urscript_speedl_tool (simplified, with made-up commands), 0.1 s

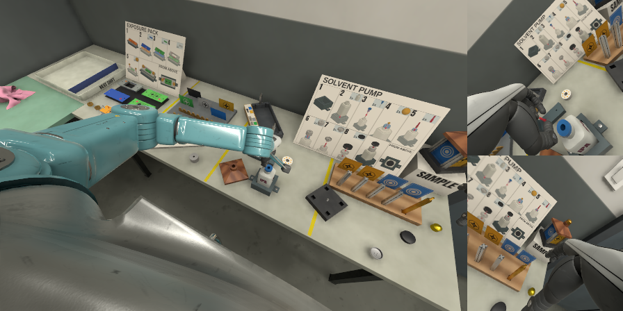R 603 475 187, 0 100 0, 63 0 78, 96, tips 15 -12 123, 21 106 124, 4 106 125. L 119 537 375, -1 100 2, -49 1 -87, 8, tips 17 -31 106, 18 -64 108, 6 -43 74. Base. Camera 678, 0 81 59, 100 0 0

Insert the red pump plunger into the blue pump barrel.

right: speedl(in_tool([0.000, 0.000, 0.000, 0.00, 0.00, 0.00]), a=5)
right: rq_move(0)
right: set_thumb([0.000, 0.000, 0.000])
right: set_index([0.000, 0.000, 0.000])
right: set_middle([0.000, 0.000, 0.000])
left: speedl(in_tool([-0.118, -0.160, 0.064, 0.09, -0.14, 0.00]), a=5)
left: rq_move(234)
left: set_thumb([0.000, 0.000, 0.000])
left: set_index([0.000, 0.000, 0.000])
left: set_middle([0.000, 0.000, 0.000])
set_base([0.000, 0.000, 0.00])
